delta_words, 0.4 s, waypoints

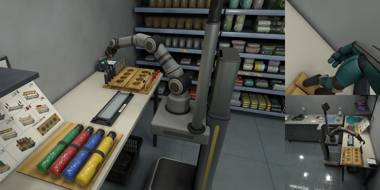R -287 530 1273, 0 100 0, -95 0 31, 34, tips 13 16 105, 18 62 105, 3 63 105. Base. Camera 1524, -1 51 86, 100 2 0

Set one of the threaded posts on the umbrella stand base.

R up 1 near 3 tipaway 0 close 1t500501500i500500500m500500500 B500489500
